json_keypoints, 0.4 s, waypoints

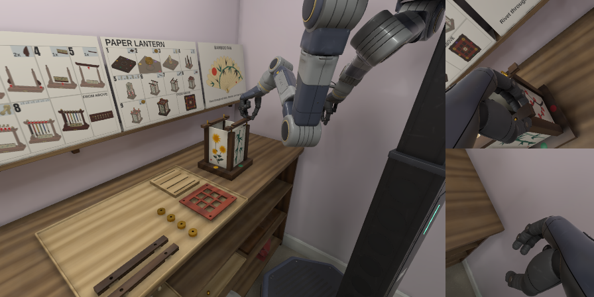R 303 -199 218, 0 0 -100, 83 -56 0, 34, tips 15 23 125, 24 71 126, 6 71 125, -10 40 67, -21 39 60. L 465 94 233, 1 4 -100, -93 -37 -2, 15, tips 15 -31 124, 24 -61 125, 6 -61 125, -10 -43 56, -22 -42 50. Base. Camera -256 693 498, 76 -49 -41, -53 -85 3
{"right": {"points": [302.9, -198.6, 337.5, 280.8, -183.9, 217.5, 325.3, -213.9, 217.6], "thumb": [14.9, 22.6, 124.6], "index": [23.8, 71.3, 125.5], "middle": [6.3, 71.2, 125.1], "ring": [-9.8, 40.2, 66.6], "little": [-21.2, 39.2, 59.9]}, "left": {"points": [464.3, 89.9, 352.7, 449.1, 88.0, 232.5, 481.5, 100.8, 233.2], "thumb": [14.7, -31.1, 124.2], "index": [23.5, -61.1, 125.1], "middle": [6.1, -60.9, 125.4], "ring": [-9.9, -43.3, 55.8], "little": [-22.0, -41.7, 50.5]}, "base": [0.0, 0.0, 0.000]}

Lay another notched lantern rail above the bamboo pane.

{"right": {"points": [302.6, -198.7, 337.6, 280.5, -183.9, 217.5, 325.1, -214.0, 217.7], "thumb": [15.0, 22.8, 124.6], "index": [23.7, 70.9, 125.5], "middle": [6.3, 70.7, 125.0], "ring": [-9.9, 41.1, 66.1], "little": [-21.3, 39.1, 59.7]}, "left": {"points": [464.1, 88.4, 346.2, 455.8, 90.8, 226.1, 474.6, 98.2, 226.6], "thumb": [16.7, -48.9, 118.9], "index": [22.9, -53.2, 123.1], "middle": [5.4, -52.2, 121.6], "ring": [-10.1, -42.7, 55.7], "little": [-21.6, -41.8, 50.4]}, "base": [0.0, -0.1, -0.001]}
